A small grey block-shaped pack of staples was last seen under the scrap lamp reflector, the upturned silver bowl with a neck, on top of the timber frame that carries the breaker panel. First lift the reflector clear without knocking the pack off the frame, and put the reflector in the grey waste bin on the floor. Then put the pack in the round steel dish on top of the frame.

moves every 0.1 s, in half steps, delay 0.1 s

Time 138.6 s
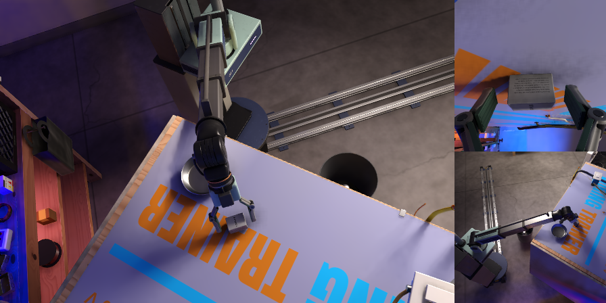C562 R462769332516581444596500527085e450734386

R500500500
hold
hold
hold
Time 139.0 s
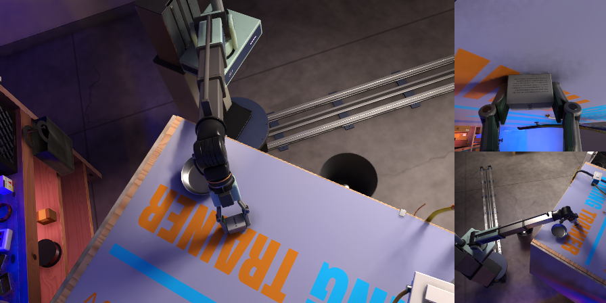C562 R462769332516581444596500527049e450734386

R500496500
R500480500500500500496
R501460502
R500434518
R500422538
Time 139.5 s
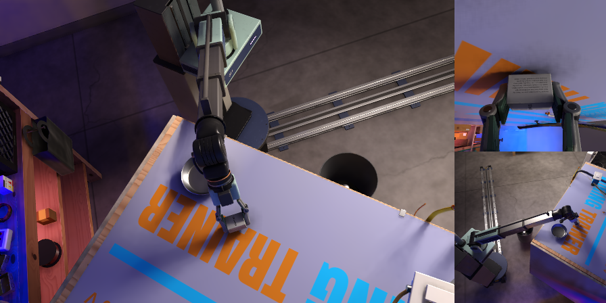C562 R462764332516581444596500527049e450729386

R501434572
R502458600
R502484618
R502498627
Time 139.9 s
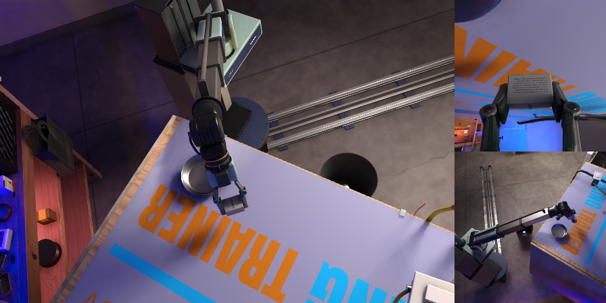C562 R462756345516581444596500527049e450723398

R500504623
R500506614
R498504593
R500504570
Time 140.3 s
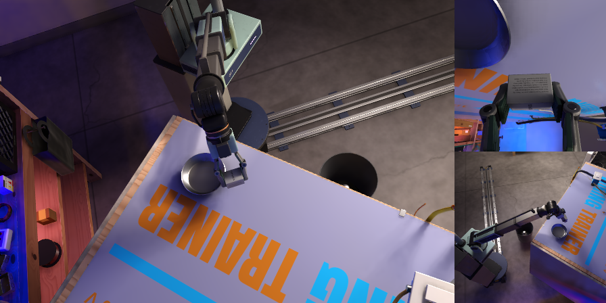C562 R462756364516581444596500527049e450724416

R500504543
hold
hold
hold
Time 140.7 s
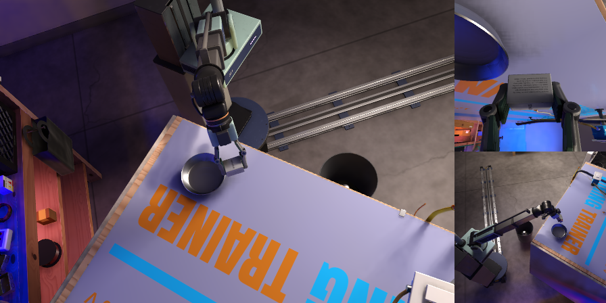C562 R462757369515581444596500527049e450725421

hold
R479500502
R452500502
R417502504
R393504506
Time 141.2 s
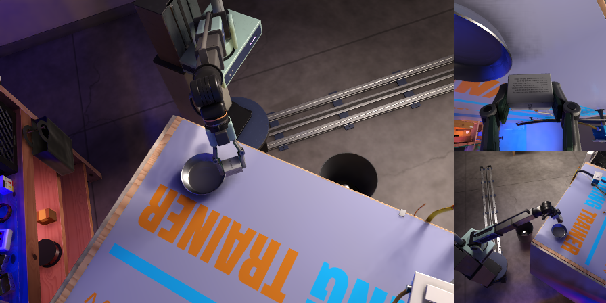C562 R458757369515581444596500527049e445725422

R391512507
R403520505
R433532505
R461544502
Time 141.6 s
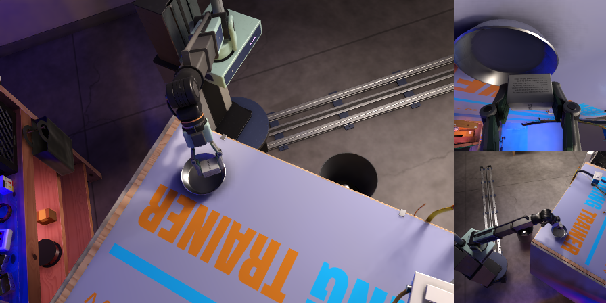C562 R442759370516581444596500527049e431728422

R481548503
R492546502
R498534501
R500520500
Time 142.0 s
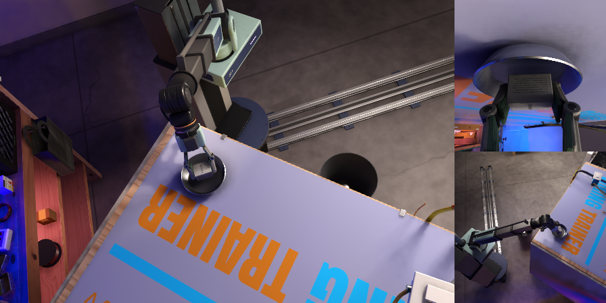C562 R438766370516581444596500527049e429734423

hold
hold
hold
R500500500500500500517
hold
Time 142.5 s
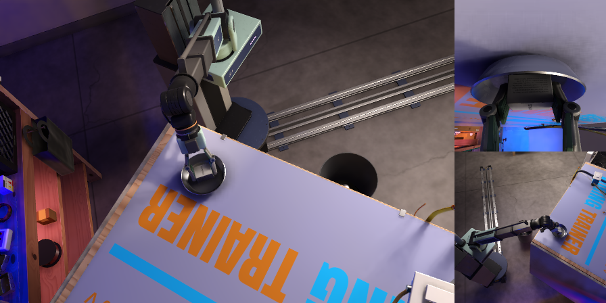C562 R438768370516581444596500527049e429735423

hold
hold
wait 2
R499490503
R497474511
